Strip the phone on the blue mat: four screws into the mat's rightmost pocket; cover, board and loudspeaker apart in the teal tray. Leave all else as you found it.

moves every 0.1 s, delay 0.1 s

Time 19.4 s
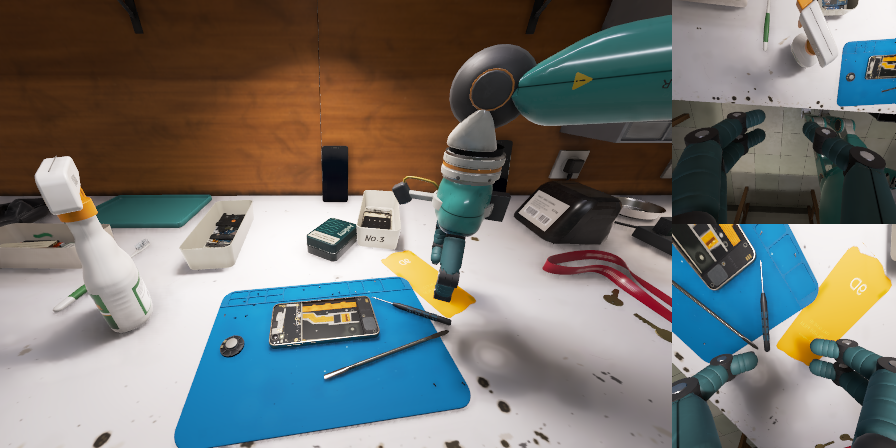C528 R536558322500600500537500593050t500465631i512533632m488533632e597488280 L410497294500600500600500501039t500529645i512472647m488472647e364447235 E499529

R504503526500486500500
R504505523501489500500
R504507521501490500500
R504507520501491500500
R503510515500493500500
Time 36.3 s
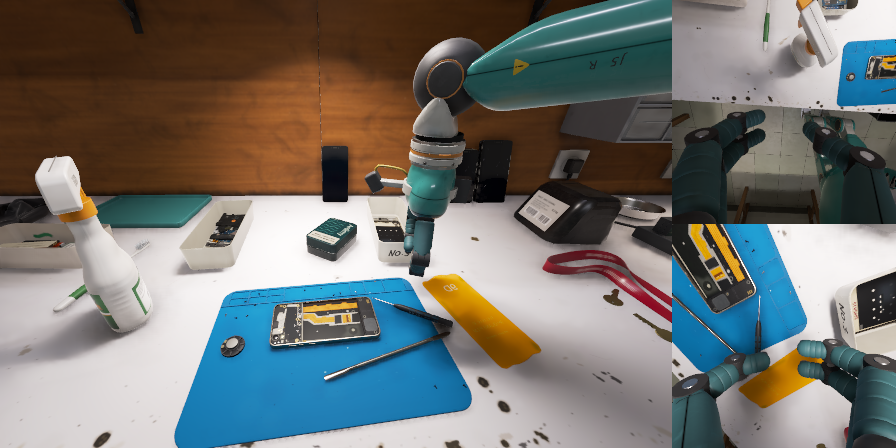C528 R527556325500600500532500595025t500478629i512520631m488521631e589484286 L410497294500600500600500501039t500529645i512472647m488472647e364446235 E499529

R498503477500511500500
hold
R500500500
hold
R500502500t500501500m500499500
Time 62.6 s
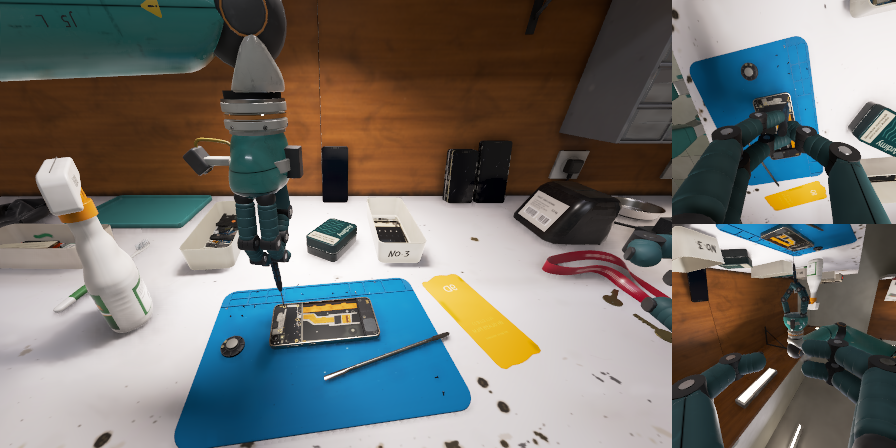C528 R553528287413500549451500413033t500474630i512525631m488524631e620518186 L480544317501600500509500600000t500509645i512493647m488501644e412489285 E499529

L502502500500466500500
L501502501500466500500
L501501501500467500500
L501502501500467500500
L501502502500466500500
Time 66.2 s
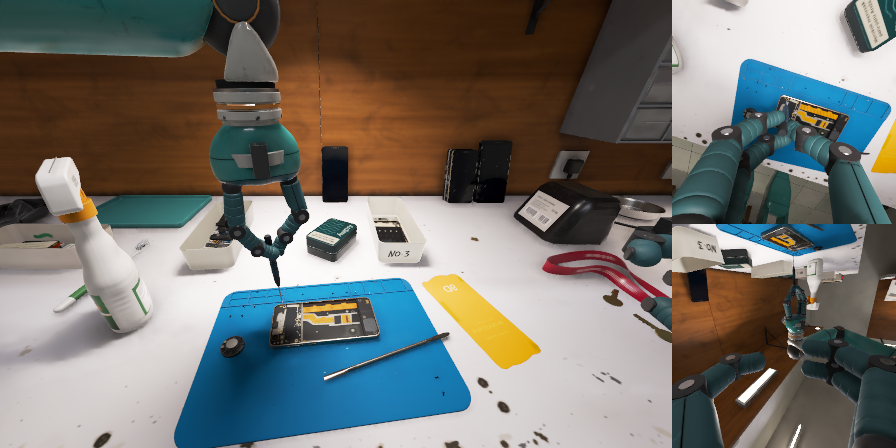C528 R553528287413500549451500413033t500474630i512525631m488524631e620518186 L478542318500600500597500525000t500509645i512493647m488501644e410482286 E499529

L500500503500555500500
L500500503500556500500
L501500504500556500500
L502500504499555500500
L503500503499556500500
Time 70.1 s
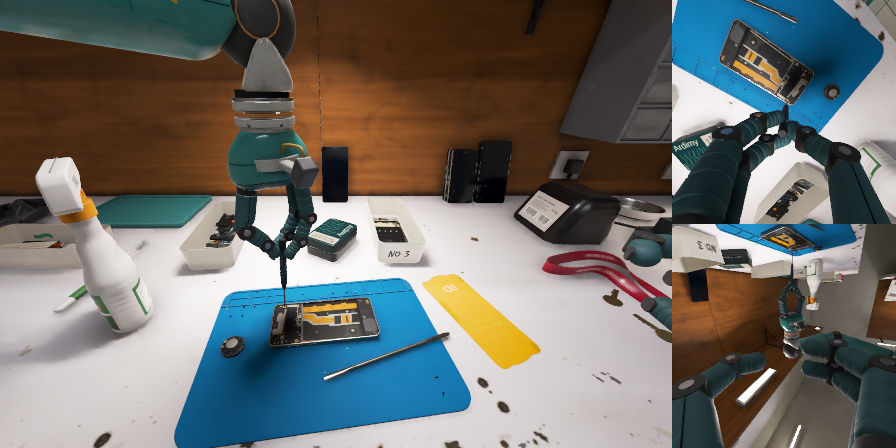C528 R553528287413500549451500413033t500474630i512525631m488524631e620518186 L481544321500600500418499442000t500509645i512493647m488502644e414476288 E499529

hold
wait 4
L499499500
L499498499
L500499500
L500501500
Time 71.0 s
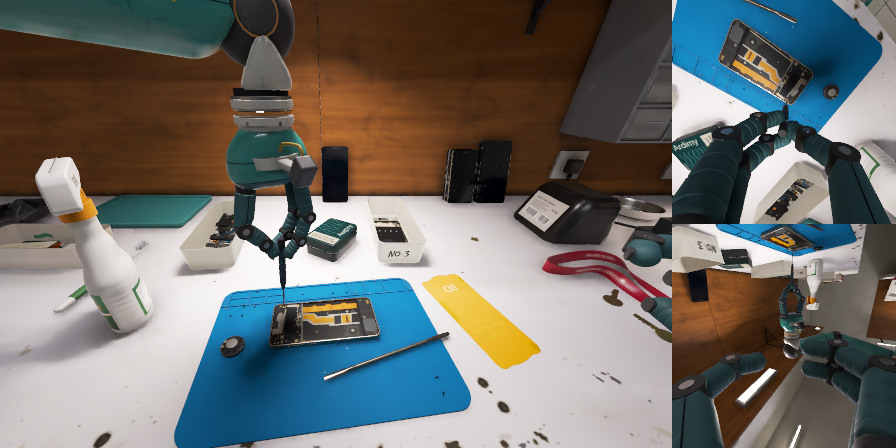C528 R553528287413500549451500413033t500474630i512525631m488524631e620518186 L481544320499600499418499442000t500509645i512493647m488502644e413476288 E499529

L500502500
L500502500
L500502500
L500500500
hold
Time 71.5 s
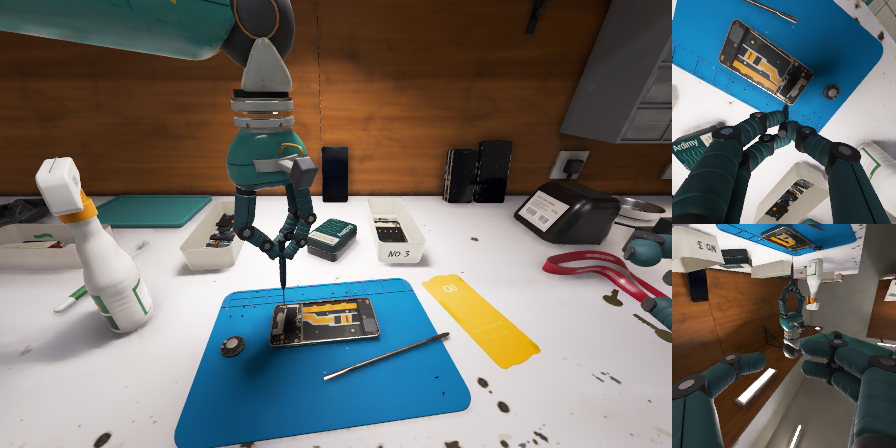C528 R553528287413500549451500413033t500474630i512525631m488524631e620518186 L481544320500600500418499442000t500509645i512493647m488502644e414476288 E499529

hold
hold
hold
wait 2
L500497500
L500494500
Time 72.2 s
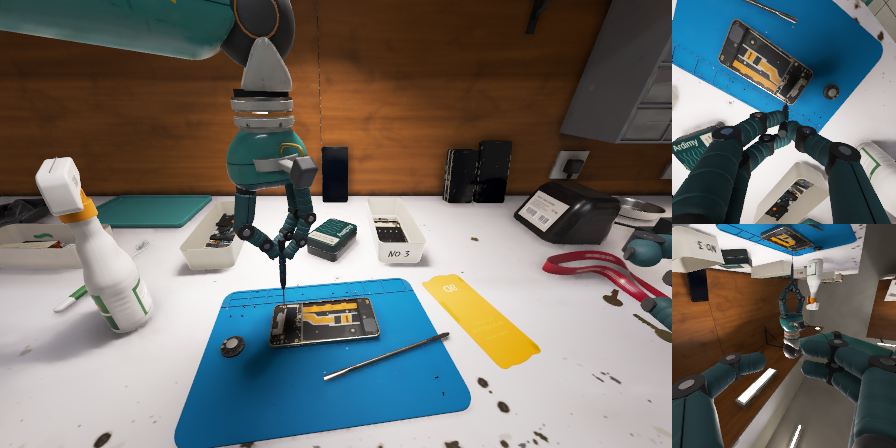C528 R553528287413500549451500413033t500474630i512525631m488524631e620518186 L481544320499600499418499442000t500509645i512493647m488502644e414476288 E499529

L500495500
hold
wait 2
L500501500
L500503500
L500504500
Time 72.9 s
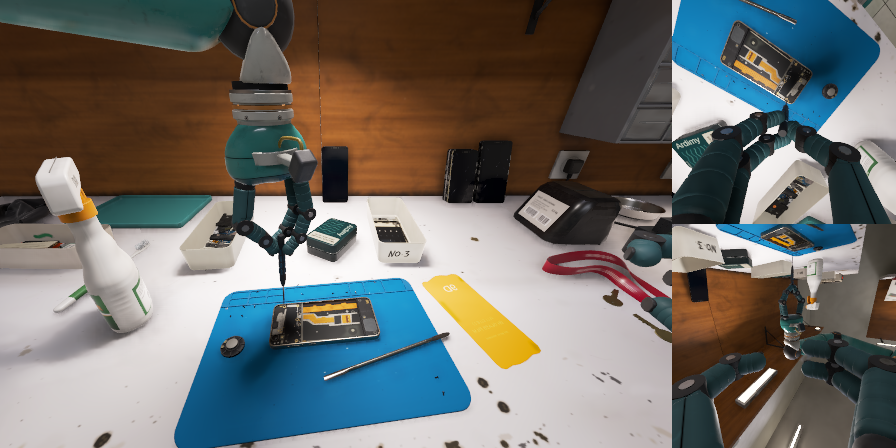C528 R553528287413500549451500413033t500474630i512525631m488524631e620518186 L481543320500600500418499442000t500509645i512493647m488502644e413475288 E499529

L500503500
L500502500
L500503500
hold
L501502500
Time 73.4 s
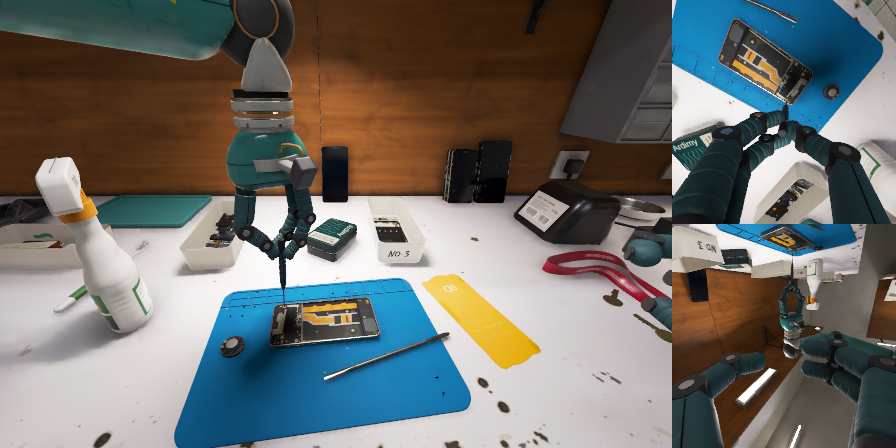C528 R553528287413500549451500413033t500474630i512525631m488524631e620518186 L481545320500600500418499442000t500509645i512493647m488502644e414476288 E499529

L500500500
hold
hold
hold
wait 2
L500501500500495500500
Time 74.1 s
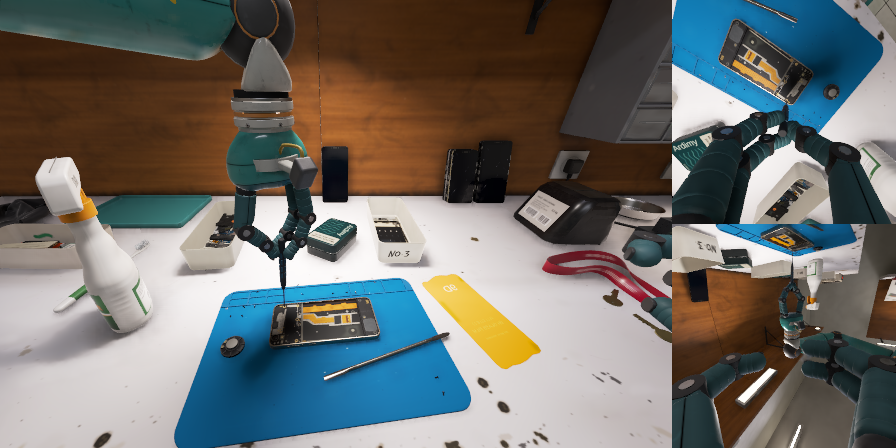C528 R553528287413500549451500413033t500474630i512525631m488524631e620518186 L481544320500600499418499442000t500509645i512493647m488502644e414476288 E499529

L499501500500480500500
L498501500500466500500
L498501501500460500500
L498501500501459500500
L497501499501459500500
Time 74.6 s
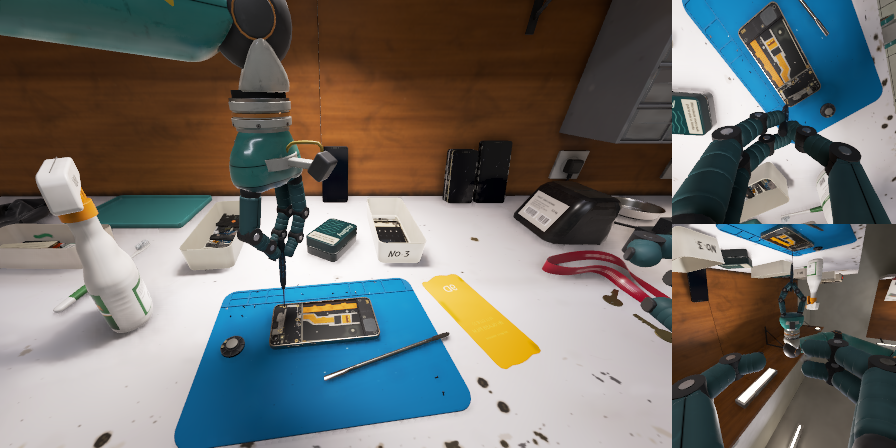C528 R553528287413500549451500413033t500474630i512525631m488524631e620518186 L480545321500600499456499410000t500509645i512493647m488502644e413477288 E499529

L497501499500459500500
L497501499500459500500
L498501499500459501500
L499501499500459501500
L499501498501459500500
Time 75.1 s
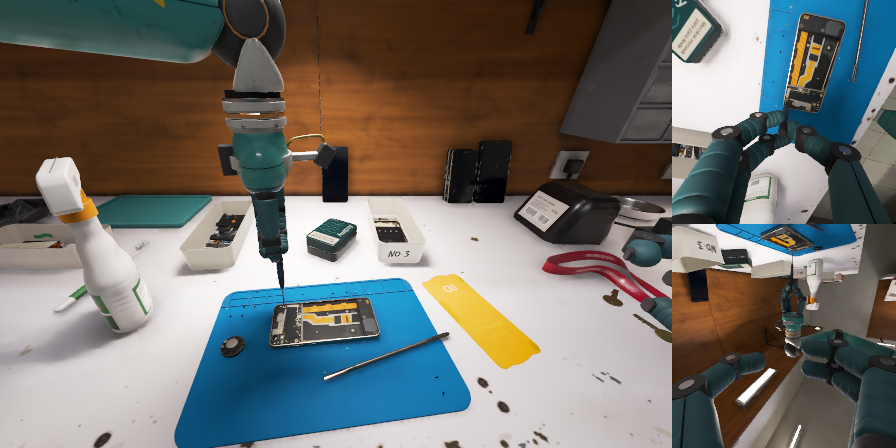C528 R553528287413500549451500413033t500474630i512525631m488524631e620518186 L479545320500600499531500405000t500509645i512493647m488502644e412479287 E499529

L499501498501459500500
L498501498500459500500
L499501498500459500500
L500501498500459501500
L501501498500459501500
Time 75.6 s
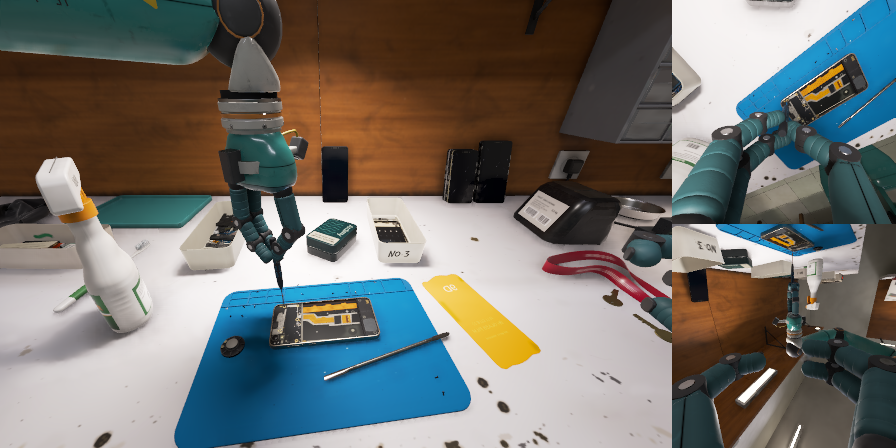C528 R553528287413500549451500413033t500474630i512525631m488524631e620518186 L478544319500600500588500453000t500509645i512493647m488502644e411481286 E499529

L501501498500459500500
L501501497501459500500
L502501498501459501500
L502501499500459501500
L501502499500459500500
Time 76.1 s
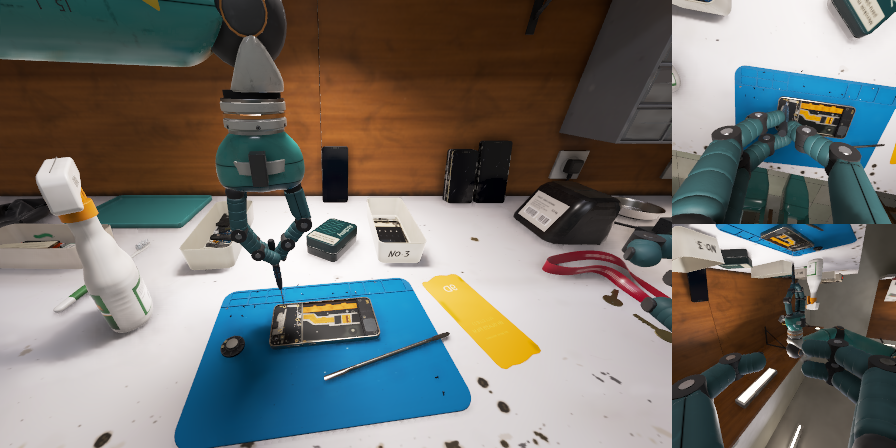C528 R553528287413500549451500413033t500474630i512525631m488524631e620518186 L479544318499600500596501527000t500509645i512493647m488502644e411483286 E499529

L501501499500459500500
L502501499500459500500
L503501499501459500500
L503501500501459501500
L502501500500459501500
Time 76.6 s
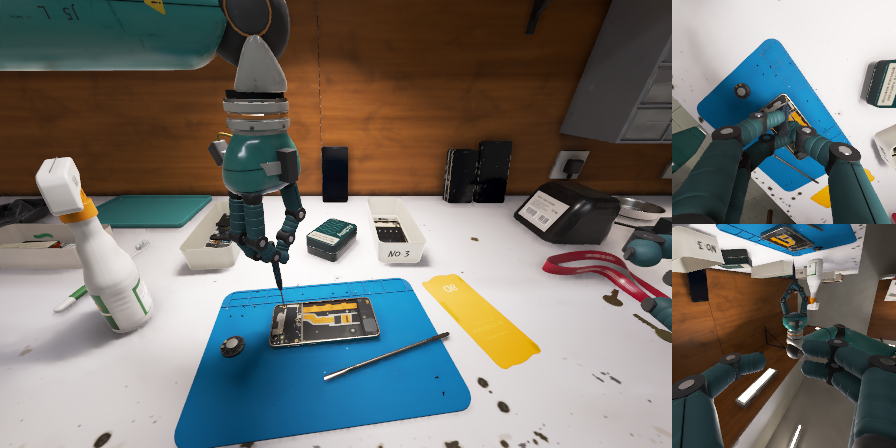C528 R553528287413500549451500413033t500474630i512525631m488524631e620518186 L480544317499600500550500587000t500509645i512493647m488502644e412486286 E499529

L502501501500459500500
L502501502500459500500
L501502501500459500500
L501502500501459500500
L501501501501459500500
